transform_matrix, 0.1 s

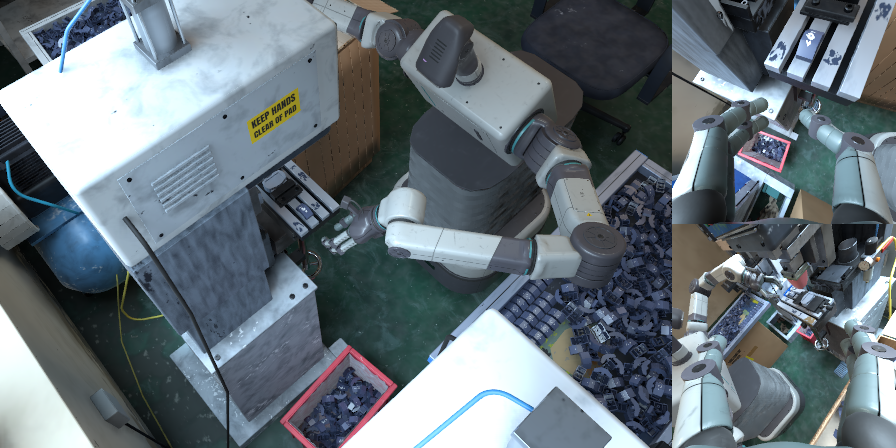R 505 -391 1103, 37 80 -47, 69 -58 -44, 126, tips 0 -75 146, 12 74 147, -12 74 147. L 680 47 869, 36 -55 -75, -91 -40 -15, 34, tips 0 26 146, 12 -25 147, -12 -25 147. Camera 1105 577 2100, -31 -39 -87, -75 67 -3
right matrix: 0.622 0.690 0.370 0.505 0.163 -0.577 0.801 -0.391 0.766 -0.438 -0.471 1.103; gripper: 0.126; thumb: 0.000 -0.075 0.146; index: 0.012 0.074 0.147; middle: -0.012 0.074 0.147
left matrix: 0.217 -0.906 0.364 0.680 -0.731 -0.398 -0.555 0.047 0.647 -0.146 -0.748 0.869; gripper: 0.034; thumb: 0.000 0.026 0.146; index: 0.012 -0.025 0.147; middle: -0.012 -0.025 0.147

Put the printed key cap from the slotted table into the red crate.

right matrix: 0.623 0.690 0.369 0.505 0.163 -0.576 0.801 -0.391 0.765 -0.439 -0.471 1.103
left matrix: 0.077 -0.953 0.292 0.682 -0.737 -0.252 -0.628 0.030 0.672 -0.167 -0.722 0.896; index: 0.012 -0.026 0.147
